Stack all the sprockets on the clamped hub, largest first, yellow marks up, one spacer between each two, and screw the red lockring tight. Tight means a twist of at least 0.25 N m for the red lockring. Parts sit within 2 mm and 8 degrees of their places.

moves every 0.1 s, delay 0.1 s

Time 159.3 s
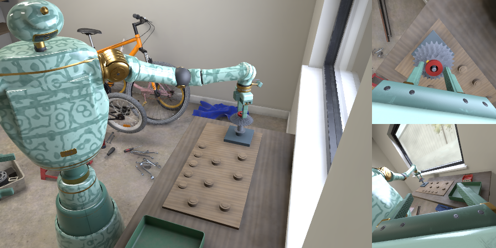C534 R383639402594507534532520407110e281661429 L572688555505600497530496405050e497642559

L500500500499469500460
L500500500500483500460
L500500500500494500490
L500500500500501500490
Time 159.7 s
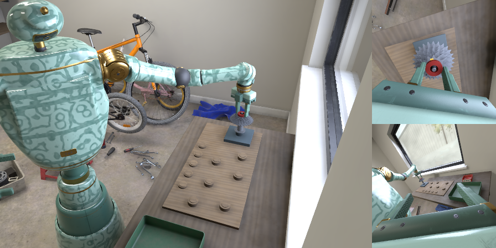C534 R383639402594507534532520407110e281661429 L572688555506600498568494427040e497642559

L500500500500502500490
hold
hold
hold
L500500500500505500500
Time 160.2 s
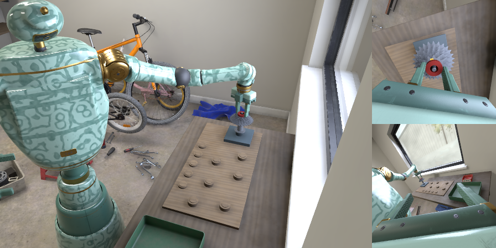C534 R383639402594507534532520407110e281661429 L572688555506600498568495427040e497642559

L500500500500510500500
L500500500500515499500
L500500500500518499500
L500500500500500500500
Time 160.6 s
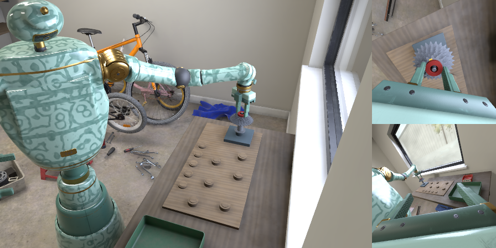C534 R383639402594507534532520407110e281661429 L572688555506600498556495418040e497642559

hold
hold
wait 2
L500500500500500500500
L500500500500507500500
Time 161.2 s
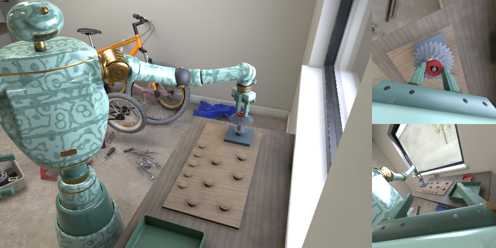C534 R383639402594507534532520407110e281661429 L572688555506600498558495419040e497642559

L500500500500515500500
L500499500501523499500
L500499500501527499500
L500499500501529499500
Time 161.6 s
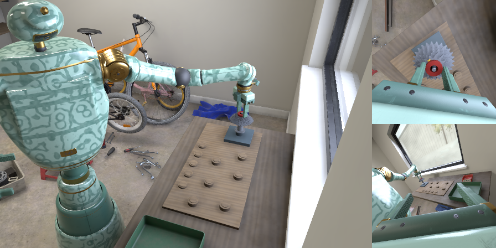C534 R383639402594507534532520407110e281661429 L572688555506600499538496407041e497642559

L500500500500527500500
L500500500500518500500
hold
hold
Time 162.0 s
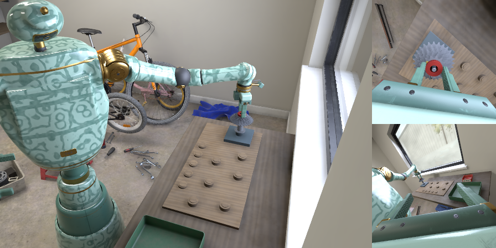C534 R383639402594507534532520407110e281661429 L573688555506600498508498400040e497642559

hold
L499500500500500500522
hold
hold
L500499500
